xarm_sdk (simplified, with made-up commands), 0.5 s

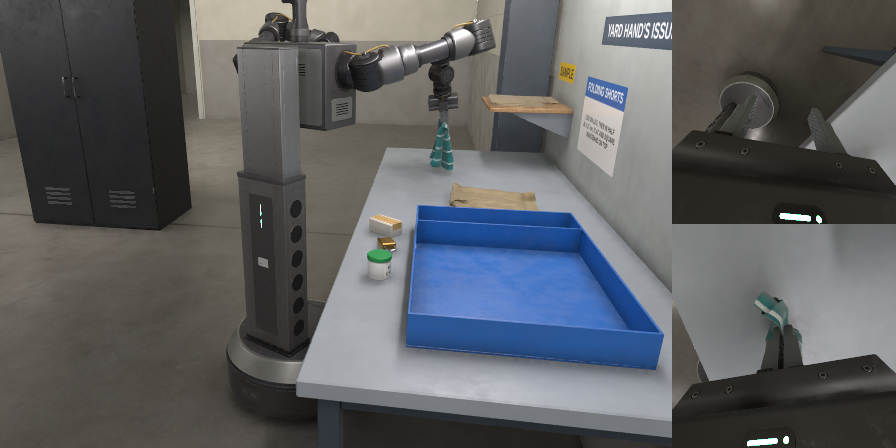R 553 -316 1011, 32 1 -95, 42 -90 13, 3. L 497 202 1027, 0 0 -100, 73 -69 0, 70. Base. Camera -1432 -1216 1359, 76 55 -34, 58 -81 0
right.set_servo_cartesian([553.5, -316.3, 1011.2, 172.1, -17.0, 27.3])
right.set_gripper_position(26)
left.set_servo_cartesian([496.7, 201.9, 1027.0, 180.0, -0.2, 46.5])
left.set_gripper_position(538)
base.move(0.0, 0.0, 0.0)

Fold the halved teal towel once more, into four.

right.set_servo_cartesian([529.1, -390.5, 1023.6, 167.9, -15.5, 27.3])
right.set_gripper_position(2)
left.set_servo_cartesian([496.5, 201.8, 1027.0, 180.0, -0.3, 46.5])
